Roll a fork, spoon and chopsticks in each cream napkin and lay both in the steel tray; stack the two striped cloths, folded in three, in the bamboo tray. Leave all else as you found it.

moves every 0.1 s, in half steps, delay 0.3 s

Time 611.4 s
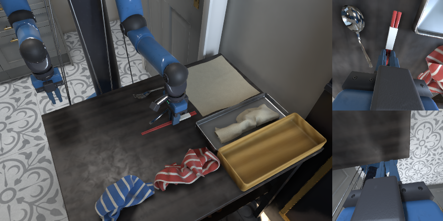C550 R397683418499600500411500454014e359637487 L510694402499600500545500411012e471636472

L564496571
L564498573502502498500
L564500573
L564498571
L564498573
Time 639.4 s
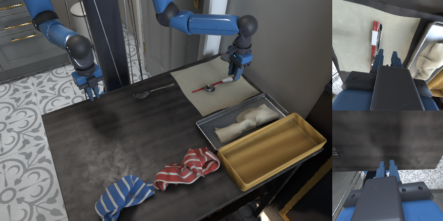C550 R433683423499600500420500440014e384637484 L573684451500600500545500411024e504635492

L480500481 B498506507
L486498486500502500500 B499505505
L491498493
L496500497
L496500497 B500500501
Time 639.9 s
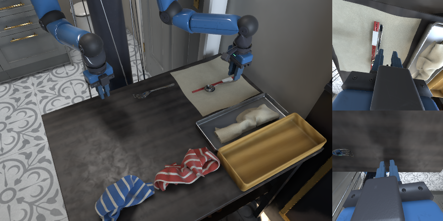C550 R442683425499600500422500437014e390637484 L573684452499600500546501411024e507635496

L495498495 B499502502
L493498493498502500500 B499503503
L491500491 B499504504
L488500488500502500500 B499504505
L484500485 B499505505
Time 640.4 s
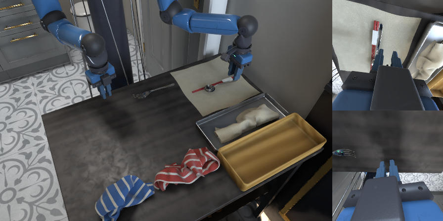C550 R443683425500600500423500436014e391637484 L573683451500600500546501411024e508635497

L483500483500502500500 B499506506
L479500480500504500500 B499507508
L478500478500504500500 B498507509
L478500478500504500500 B498507509
L474500477500504500500 B498508509
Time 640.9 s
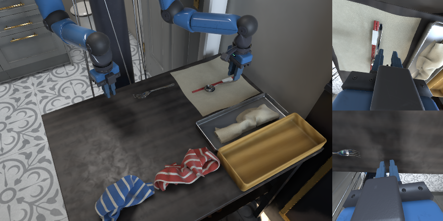C550 R447683426499600500424500435014e394637484 L573684451500600500546500411024e509636499

L471498474500504500500 B498509510
L471500472500504500500 B498510511
L471500471500504502500 B498510511
L469500473500506502500 B498510511
L470500470 B497510512
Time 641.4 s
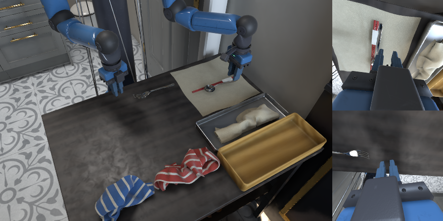C550 R455683429499600500426500432014e400637485 L572683451500600500545500411024e512636502

L468500470498504500500 B497510512
L468498471498506500500 B497510512
L466498470500506500500 B498510512
L469500469500504500500 B498510512
L471500469500504500500 B498510511
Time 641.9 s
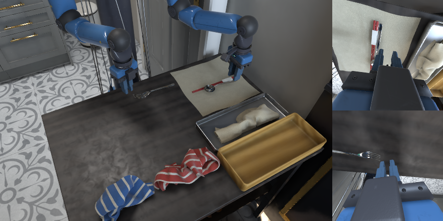C550 R464683432499600500429500429014e407637485 L573684451500600500545500411024e516636507

L471500471500504500500 B498510511
L470498474499504502500 B498510511
L472498475499504502500 B498509510
L474500475500504500500 B498508509
L474500477500504500500 B498508509
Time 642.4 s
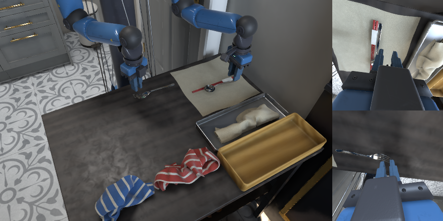C550 R473683435499600500433500426014e413637486 L573684451500600500545500411024e521636511

L475500479500504500500 B498508509
L479500480 B498507508
L483498483498502499500 B498506507
L484498486498504499500 B499505506
L487500489 B499504505
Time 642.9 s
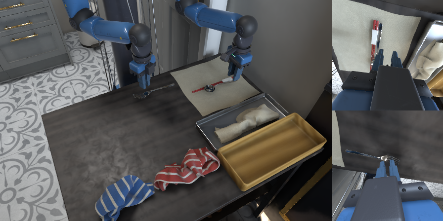C550 R480683439499600500435500424014e419637487 L572684451500600500545500411024e525636514

L489500490 B499503504
L493498491 B500502503
L496498494 B500502502
hold
hold
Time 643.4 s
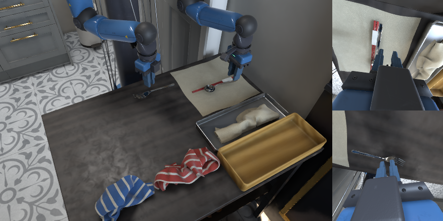C550 R485683441499600500437500422014e422637488 L572684451500600500545500411024e527636516

hold
hold
hold
hold
hold
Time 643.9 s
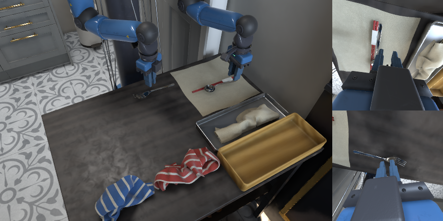C550 R486683441499600500437500422014e423637488 L573684451500600500546500411024e527635516

hold
hold
hold
hold
hold
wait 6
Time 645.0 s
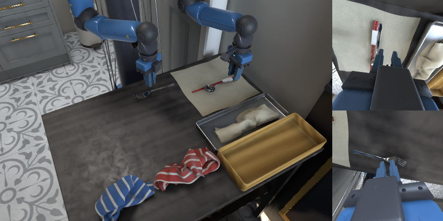C550 R486683441499600500437500422014e423637488 L573683451500600500546500411024e527635516

hold
R480498480500486500500 L480500503
R460498459500472500503 L458500503
R450498451500468500500 L447500503
R451498449500468500504 L445500503
R453498450500466500500 L437502502
R455498451500466500500 L430504499
R455498451498468499500 L424506497
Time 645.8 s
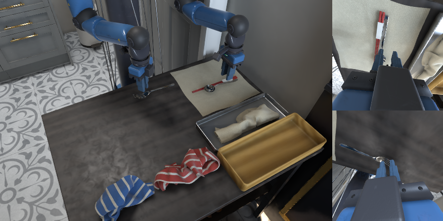C550 R477683433500600500454500411014e422637488 L564684452500600500546499411024e524636519

R453498450498468499503 L422508498
R453496454499466502500 L420508502
R454494457499466502500 L421506504
R454494457497468501500 L421506506
R455492460497468501503 L420506508
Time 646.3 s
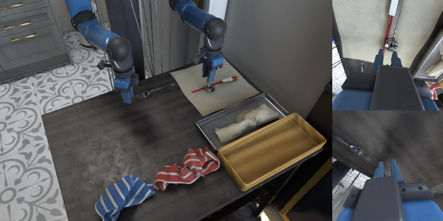C550 R464683418501600501484501401021e421637485 L544685450501600500545500411024e519637525

R460490464497470501500 L422506509
R466492470497474501500 L424508509499500502503
R479494481497482501500 L424510508
R495496490497490501500 L425510506
R505498498499496502500 L426510502
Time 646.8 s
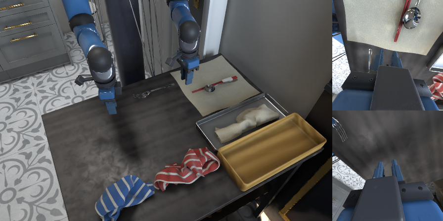C550 R452683406500600501511501401024e422636479 L523686448501600500545499411024e516638528

L430512499
R511500500 L436516499
L443514498
L453514499
L466516500
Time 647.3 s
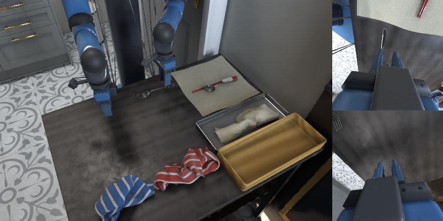C550 R449682403500600500520500402024e422636477 L500689449501600500545499411027e515637528

L478520500
L492522499
L498524499
L500522500
L497520501
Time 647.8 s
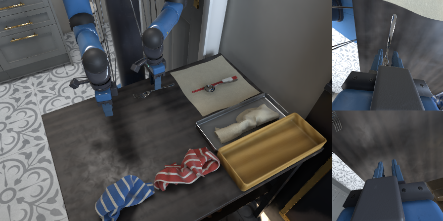C550 R449682403500600500520500402024e422636477 L490694448501600500546499411027e514637525

L496518500
L496512500
L498506499
hold
hold
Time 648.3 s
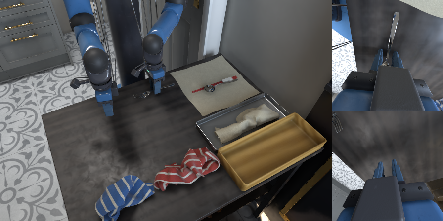C550 R450682403500600500520500402024e422636477 L490700448500600500546500411027e514637525

L500498500
hold
hold
hold
L500500500502500501494
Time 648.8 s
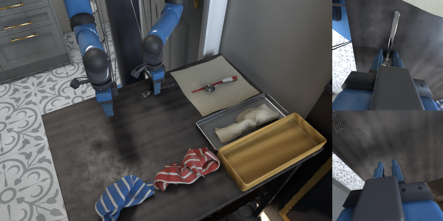C550 R450682403500600500520500402024e422636477 L490700448500600500546499411027e514637524

hold
L500500500500500500500
L500498500500500500494
hold
L500500500500500500495
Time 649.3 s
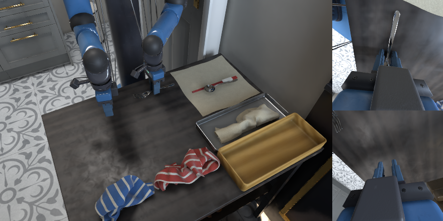C550 R450682403500600500520500402024e422636477 L490700448500600500546500411021e514637524

hold
L500500500500500500497
hold
L499498502500500500497
hold
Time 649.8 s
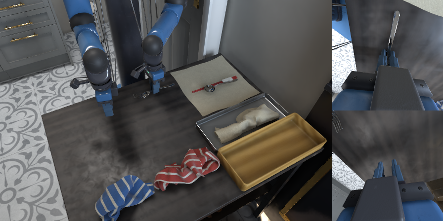C550 R449682403500600500520500402024e422636477 L490700448500600500546500411007e514637524

L500500500
hold
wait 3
L500494500
L501488498
L504486495
